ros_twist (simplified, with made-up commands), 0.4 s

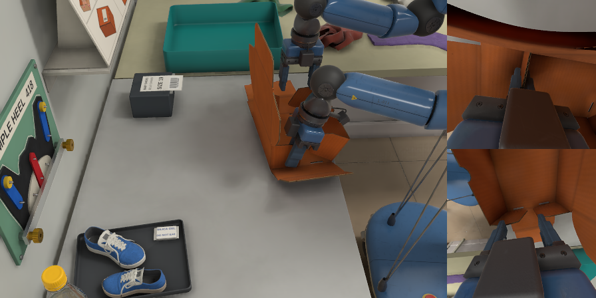R 524 -77 102, 8 2 -100, 97 25 8, 68. L 538 139 26, 30 6 -95, 22 -98 0, 7. Base. Camera 599 1030 826, 9 -75 -65, -100 -9 -3

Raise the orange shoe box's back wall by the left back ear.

right_twist: {linear: {x: 0.054, y: 0.009, z: -0.030}, angular: {x: -0.03, y: 0.13, z: 0.00}}
right_gripper: {position: 0.068}
left_twist: {linear: {x: 0.000, y: 0.000, z: 0.001}, angular: {x: 0.00, y: 0.00, z: 0.00}}
left_gripper: {position: 0.007}
cmd_vel: {linear: {x: 0.000, y: 0.000}, angular: {z: 0.000}}
